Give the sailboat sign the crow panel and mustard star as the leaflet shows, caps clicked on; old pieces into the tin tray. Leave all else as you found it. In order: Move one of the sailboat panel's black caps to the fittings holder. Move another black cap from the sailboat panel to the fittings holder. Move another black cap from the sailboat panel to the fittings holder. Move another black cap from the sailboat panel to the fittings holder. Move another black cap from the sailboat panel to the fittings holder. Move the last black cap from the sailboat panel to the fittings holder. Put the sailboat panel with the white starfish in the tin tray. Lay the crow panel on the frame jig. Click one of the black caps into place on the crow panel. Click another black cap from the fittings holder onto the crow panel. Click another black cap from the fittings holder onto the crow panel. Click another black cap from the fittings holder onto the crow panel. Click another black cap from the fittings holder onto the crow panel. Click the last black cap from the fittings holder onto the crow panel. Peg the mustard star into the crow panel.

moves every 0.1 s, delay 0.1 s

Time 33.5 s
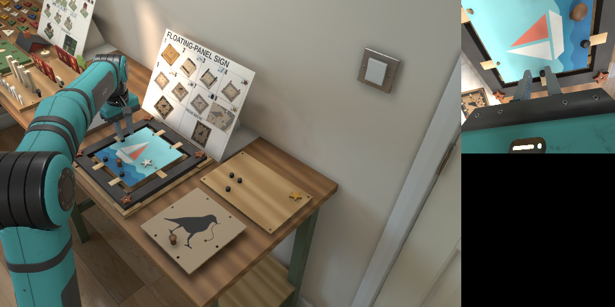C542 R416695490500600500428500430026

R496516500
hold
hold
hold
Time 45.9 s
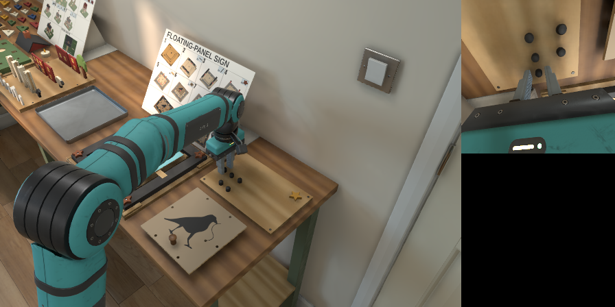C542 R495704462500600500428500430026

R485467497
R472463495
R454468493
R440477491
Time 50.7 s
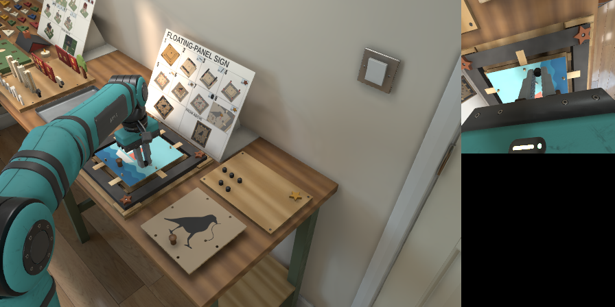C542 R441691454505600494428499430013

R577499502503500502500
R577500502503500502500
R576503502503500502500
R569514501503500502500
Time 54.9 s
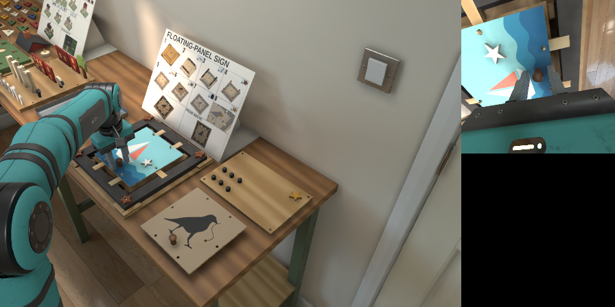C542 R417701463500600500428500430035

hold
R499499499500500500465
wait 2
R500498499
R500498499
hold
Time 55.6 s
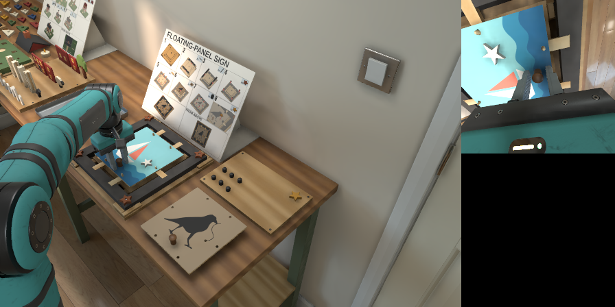C542 R416701463500600500428500430019

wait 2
R500495499
R500492499
R500489499
R499487499
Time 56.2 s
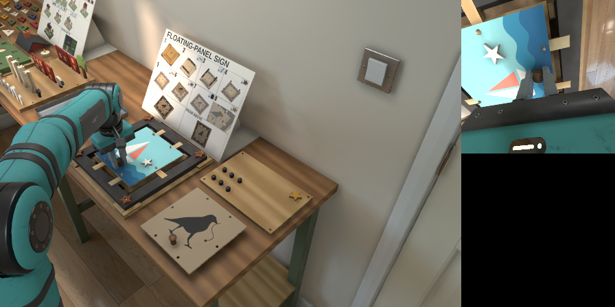C542 R417700463500600500428500430019

R499485499
R499482499
R500485499
hold
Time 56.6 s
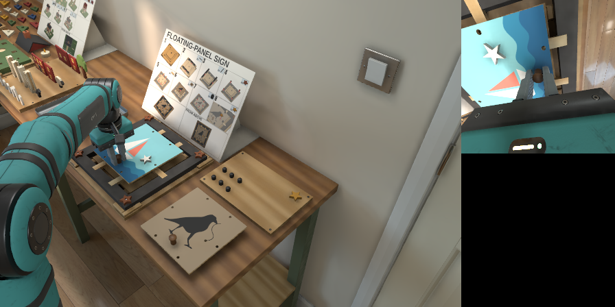C542 R416697463500600500428500430019

hold
hold
hold
R493498505
R486498512
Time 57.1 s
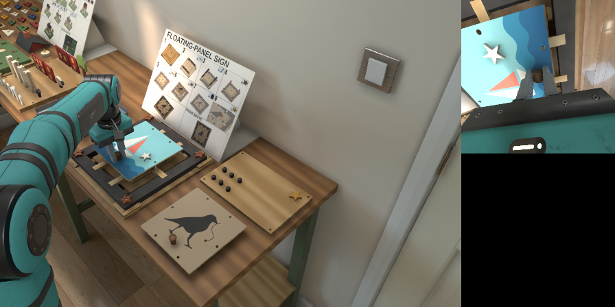C542 R417694463500600500428500430019

R473498525
R461498537
R452498547
R446499552
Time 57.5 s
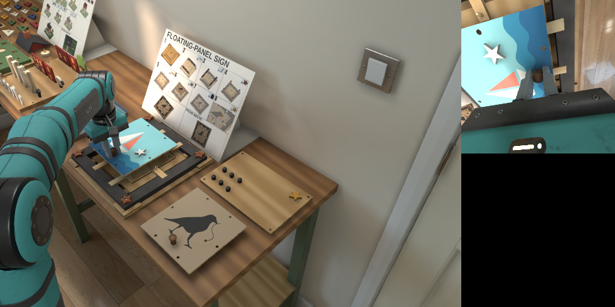C542 R411694469500600499428500430019

R444499554
R443498555
R443498555
R443499555
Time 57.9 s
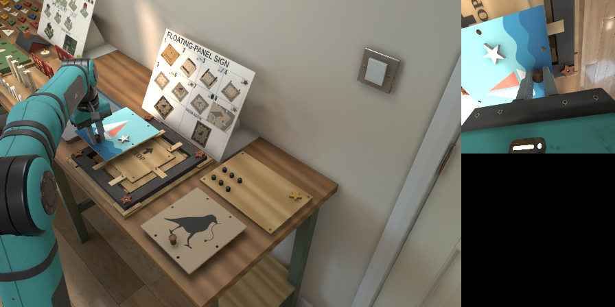C542 R395694485500600499428500430019

R443499556
R443499556
R443499556
R443499555
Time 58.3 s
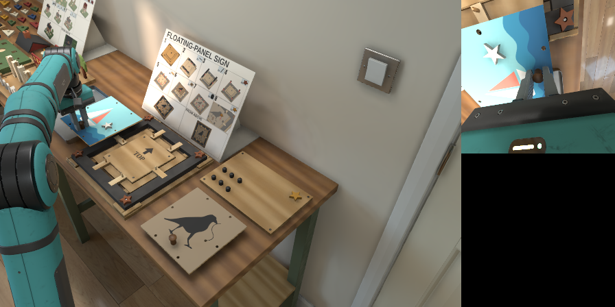C542 R378694502500600499428500431019

R444501553
R447504550
R458509539
R472513527
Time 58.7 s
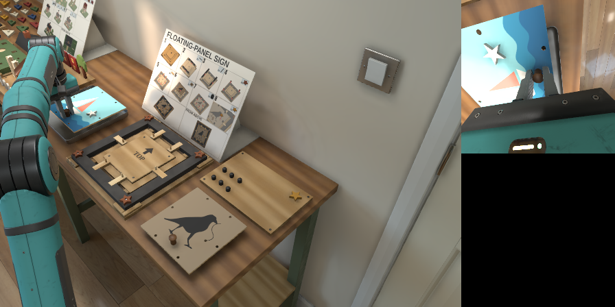C542 R361695519500600499428500430019

R485511514
hold
hold
hold
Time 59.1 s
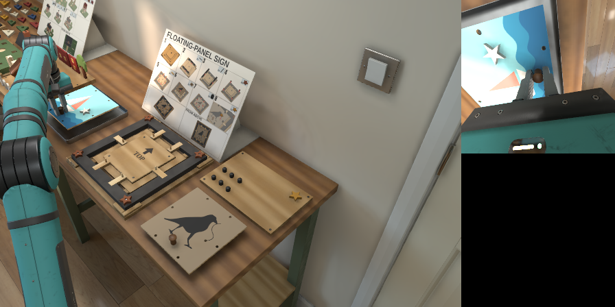C542 R354698526500600499428500430019

hold
R500504499
R500511499
R500518499
R500521499
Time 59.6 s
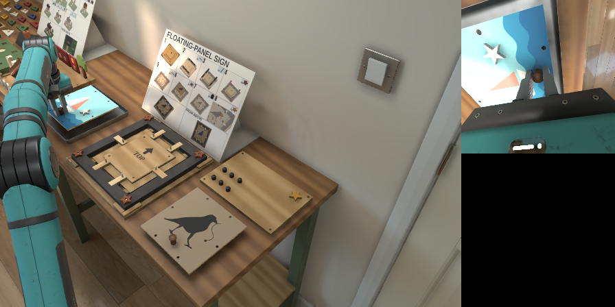C542 R354700526500600500428500430019

R500518499
R500513499
R500508498
R500503499500500500517
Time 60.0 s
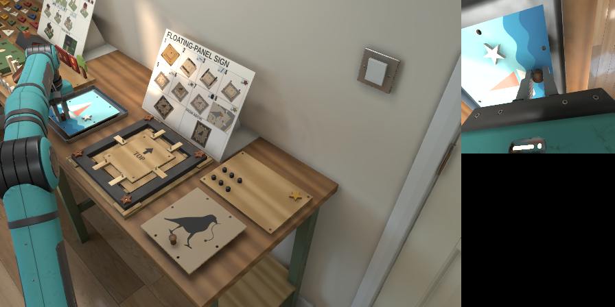C542 R354706526500600499428500430019

hold
R500499499
hold
hold
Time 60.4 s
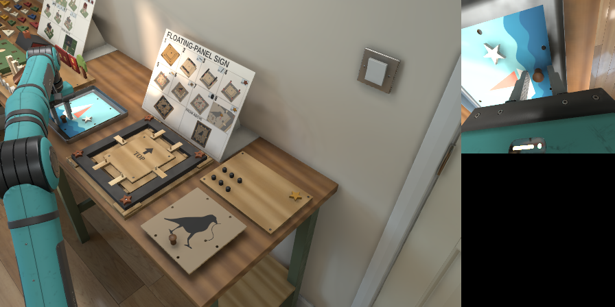C542 R354707526500600499428499430036

hold
R500492499
R500485499
R500478499
R500474499
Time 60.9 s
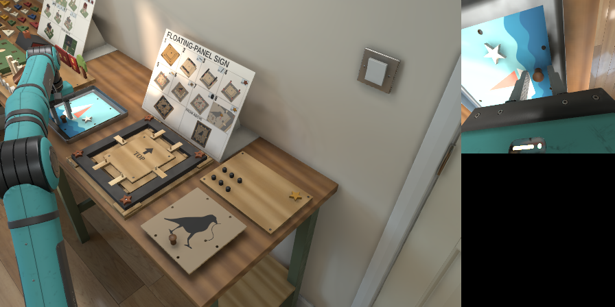C542 R354706526500600499428499430036

R502472496
R505470492
R516470479
R528473465
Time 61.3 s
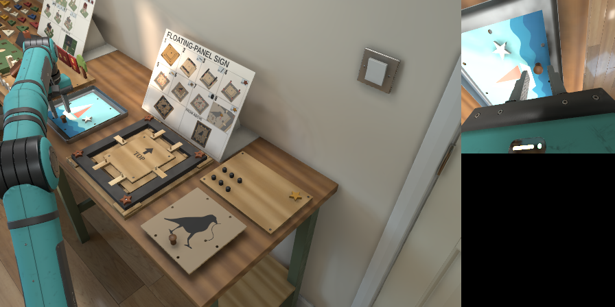C542 R355697525500600499428499430036

R539480452
R546487444
R549494440
R551497439
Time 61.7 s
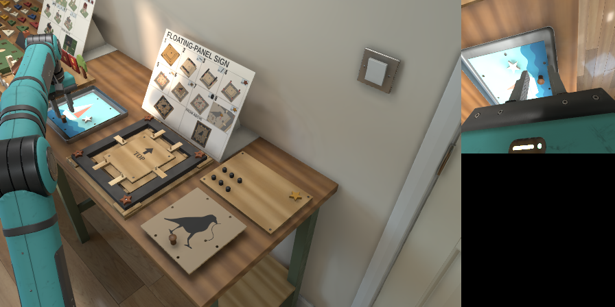C542 R364692514500600500428500430036

R551498438
R552498437
R552498437
R551499437
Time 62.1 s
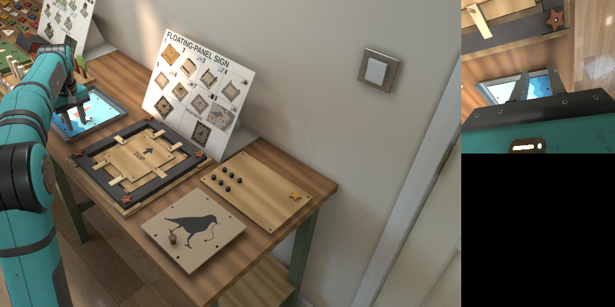C542 R379691496500600500428499430036

R551499437
R551499438
R551498438
R551498437
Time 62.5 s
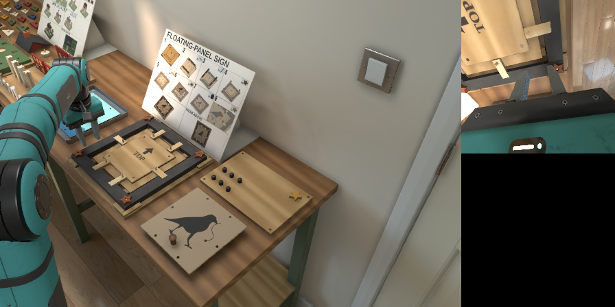C542 R394692478499600500428499430036

R551499437
R551499437500500499500
R551499437
R551498438
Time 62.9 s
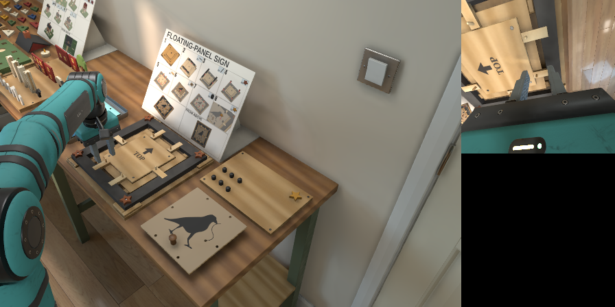C542 R410692459499600500428499430036

R551498438
R551498438
R551499438
R551499437
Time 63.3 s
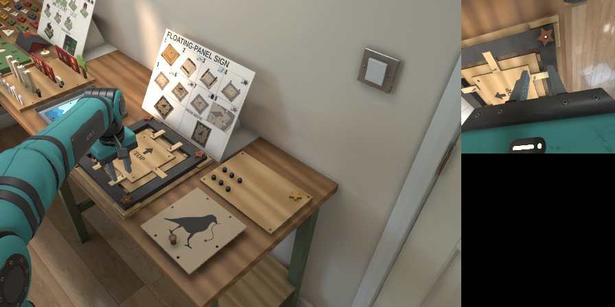C542 R425691441500600500428500430036

R551499437
R551498437
R551498438
R551499438
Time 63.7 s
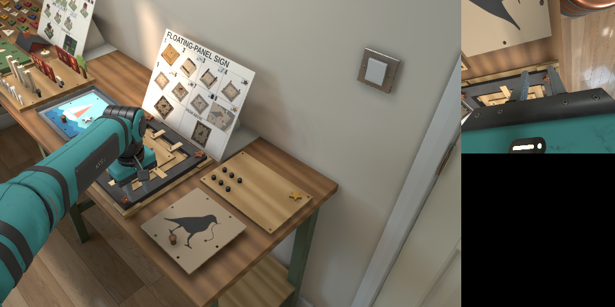C542 R441692422500600500428500430036

R550500439
R548502442
R539504452
R529507465
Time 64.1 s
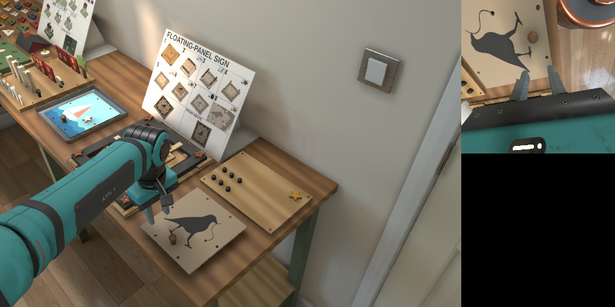C542 R456692404500600500428500430036

R517506479
hold
hold
hold
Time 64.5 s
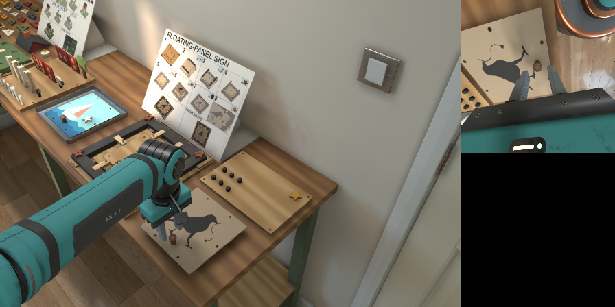C542 R463694395500600500428500430036

hold
hold
R501504499
R501511499
R501519499
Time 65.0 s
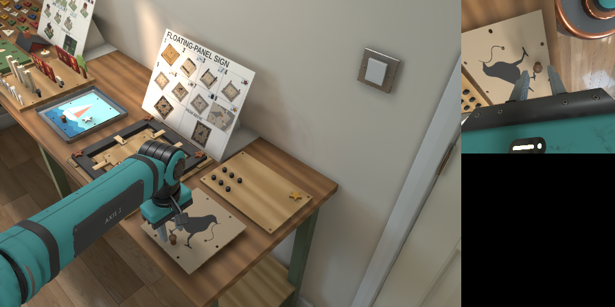C542 R463694395500600500428500430036

R500523498
R500521498
R500516499
R500510499
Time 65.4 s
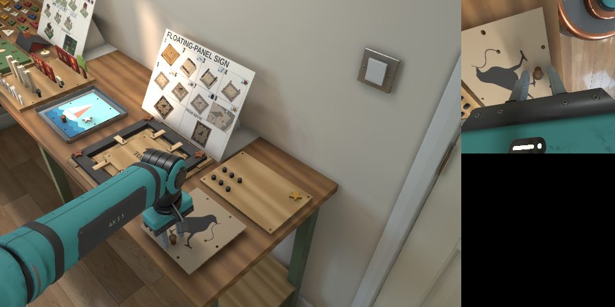C542 R463701395500600500428500430036

hold
hold
hold
R500499499501500500464
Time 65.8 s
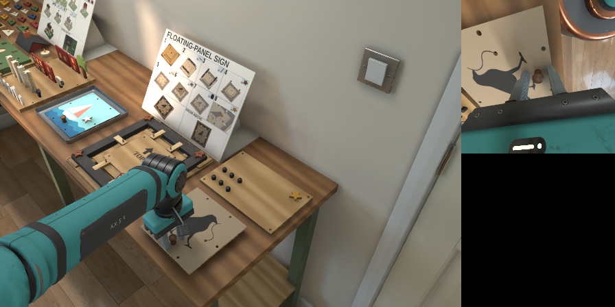C542 R463703395500600500428500430036

hold
hold
R500499499
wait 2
R500493499500500500500
R500487499
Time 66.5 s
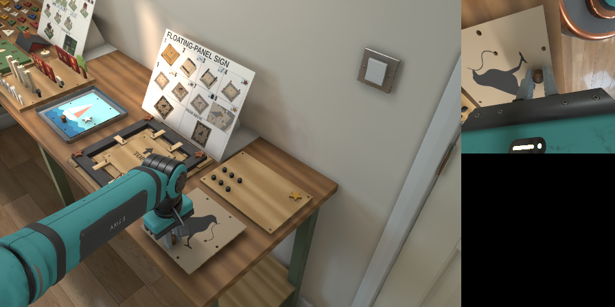C542 R463703395500600500428500430019

R499479501
R496475505
R487472517
R478472531
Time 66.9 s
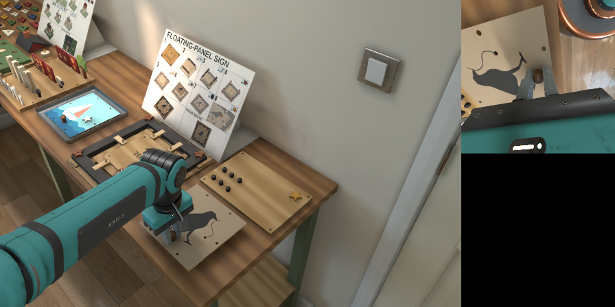C542 R463699395500600500428500430019

R468478546
R462486555
R458493560
R456496562
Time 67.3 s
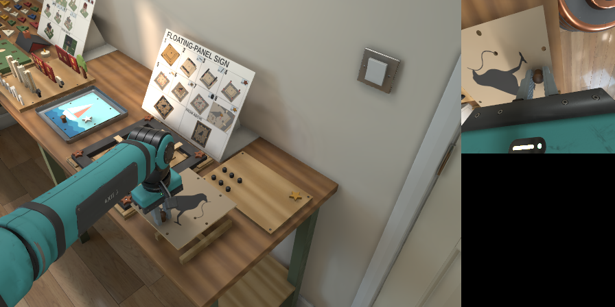C542 R455692407501600499428500430019

R455498563
R455499563
R455499563
R455499563
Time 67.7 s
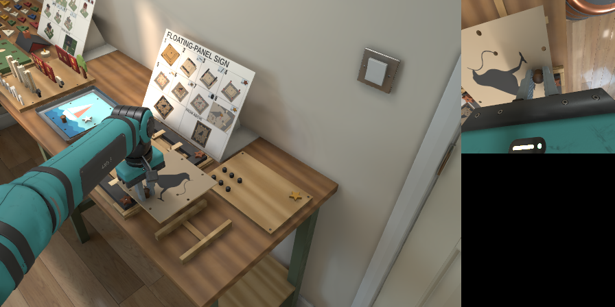C542 R442691425501600499428500430019

R455499564
R455500564
R456501562
R458503559
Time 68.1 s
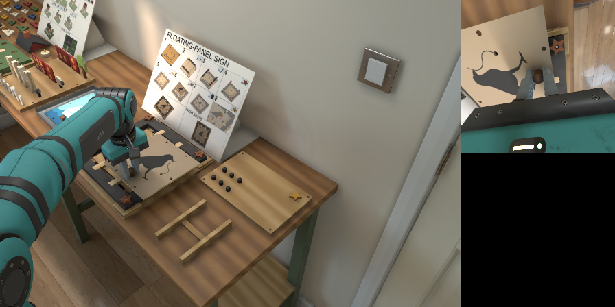C542 R429691445501600499428500430019

R466506547
R475508534
R486507519
R493504509
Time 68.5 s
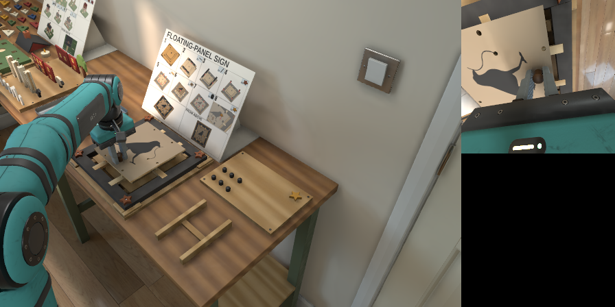C542 R418693461500600499428500430019

hold
hold
hold
hold
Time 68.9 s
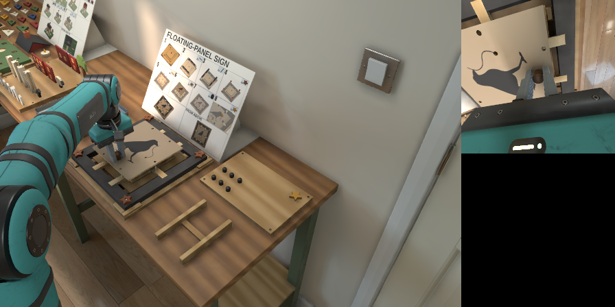C542 R417694463500600500428500430019

hold
R500501499
R500503499
R500505499
R500506499
R500506499
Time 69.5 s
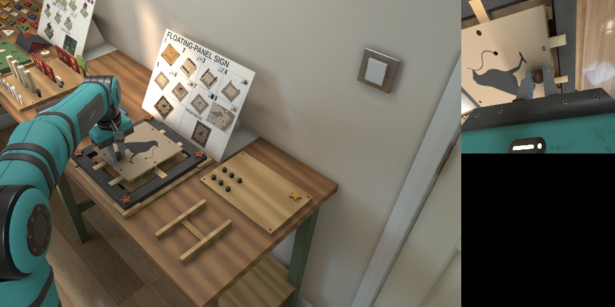C542 R417695463500600500428500430019

R500506499
R500506499
R500506499
R499506499
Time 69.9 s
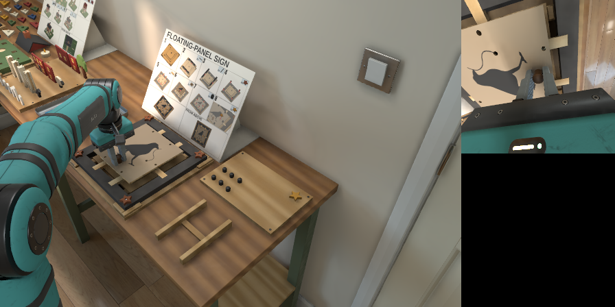C542 R417698463500600500428500430019

R499506498
R499506499
R500505499
hold
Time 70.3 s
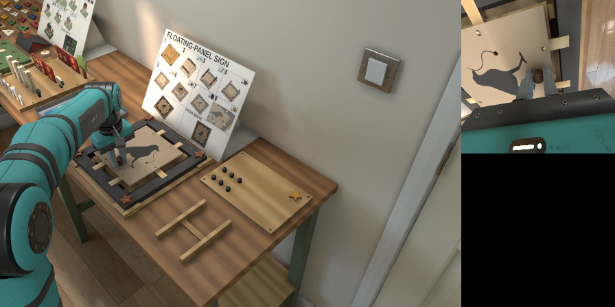C542 R417700463500600500428500430019

hold
hold
hold
R500499499500500500517
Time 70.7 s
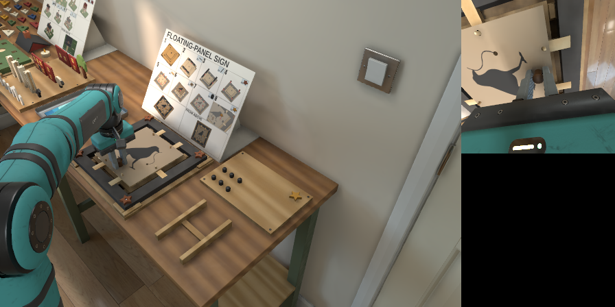C542 R417701463500600500428500430019

hold
hold
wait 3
R499492499
R500485499
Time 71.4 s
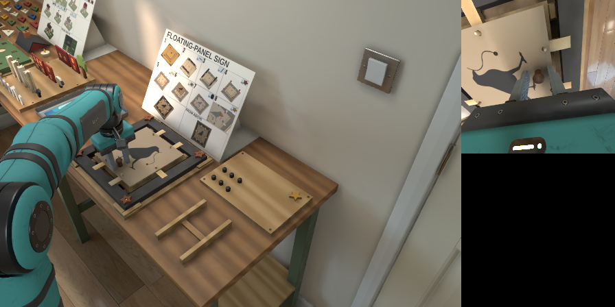C542 R417701463500600500428500430036

R504478498
R512475497500500500497
R530477495
R548480493500500500497
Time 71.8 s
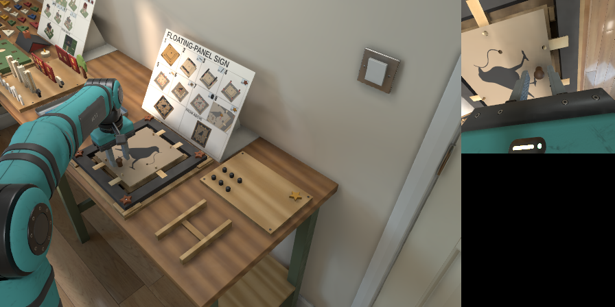C542 R418696463500600500428500430033

R564487491
R573492490500500500496
R577496490
R578498490
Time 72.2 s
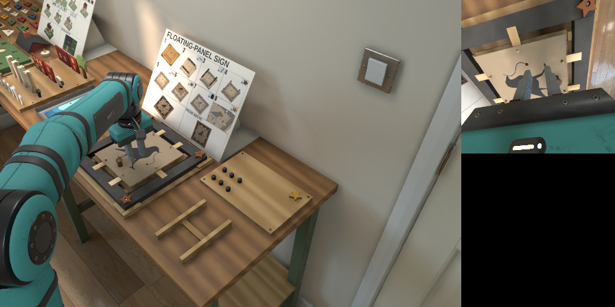C542 R434692461499600500428499430026

R579498490
R579499489
R579500489
R578502489
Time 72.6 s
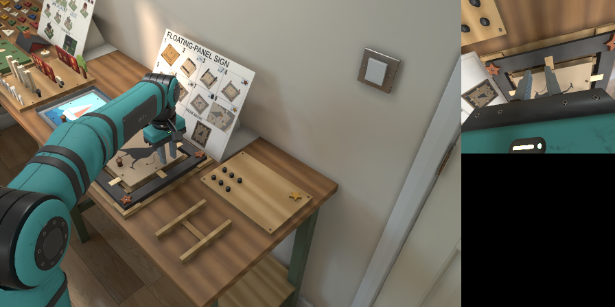C542 R457691458499600500428499430026

R573511490
R564520491
R547526493
R529526495
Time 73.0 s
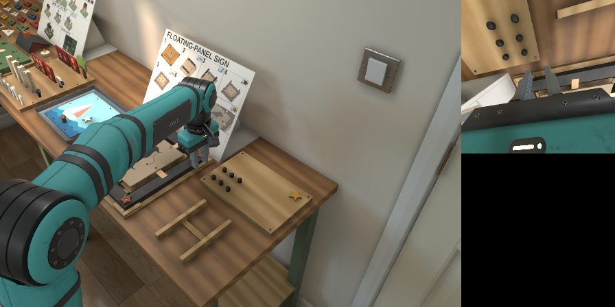C542 R480694456499600500428499430026

R513519497
hold
R501503499
R500500499
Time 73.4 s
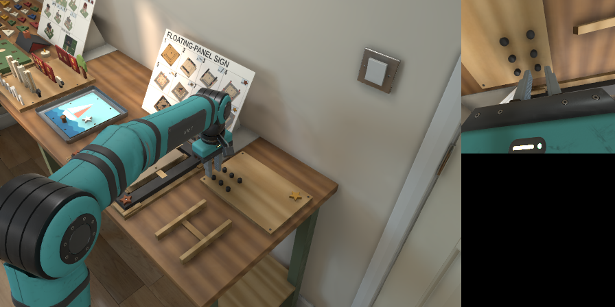C542 R487701455499600500428499430026

hold
hold
R500503499
R500508499
R500512499
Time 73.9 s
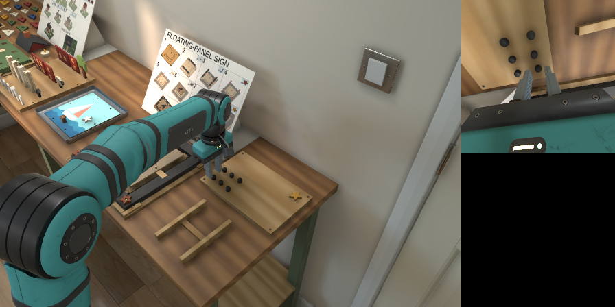C542 R487702455500600500428500430026

R500513499
R499509499
R499505499
hold
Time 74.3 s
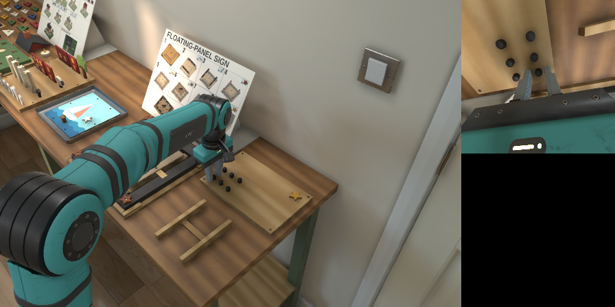C542 R487706455500600500428500430026

hold
R500499499501500500474
hold
hold
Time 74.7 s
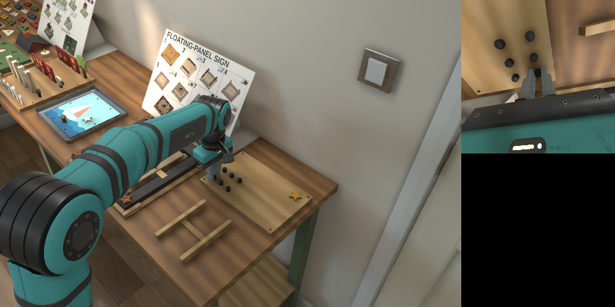C542 R487706455500600500428500430013

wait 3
R499492499
R499485499
R498477499
R495473499
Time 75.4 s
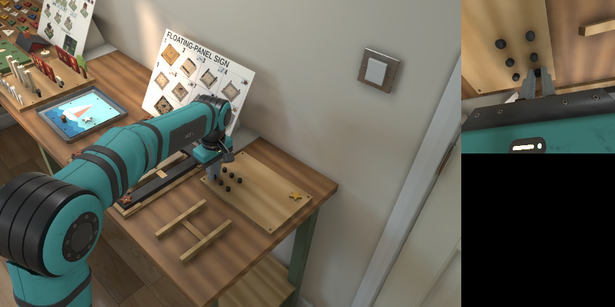C542 R487704455500600500428500430013

R484468501
R470466503
R453471504
R440479506
